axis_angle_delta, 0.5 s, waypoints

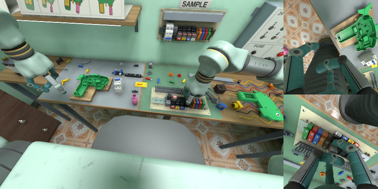R 390 -192 56, 2 -4 -100, 1 100 -4, 27, tips 0 26 109, 18 4 149, -20 5 149. L 323 402 147, 0 0 -100, 100 0 0, 60, tips 0 -28 106, 38 -22 147, -37 -22 146. Base. Head 7 55. Camera 94 11 475, 57 7 -82, 12 -99 0

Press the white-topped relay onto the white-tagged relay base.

right position: 0.0 -0.1 0.0; rotation: -0.58 0.81 -0.11 0.2; gripper: 1.2; thumb: 0.0 0.0 0.0; index: -1.6 0.0 -0.4; middle: 1.5 -0.1 -0.4
left position: 0.1 -0.1 0.0; rotation: 0.93 0.37 -0.02 0.1; gripper: 6.0; thumb: 0.0 0.0 0.0; index: 0.0 0.0 0.0; middle: 0.0 0.0 0.0
base: 0.0 0.0 0.0
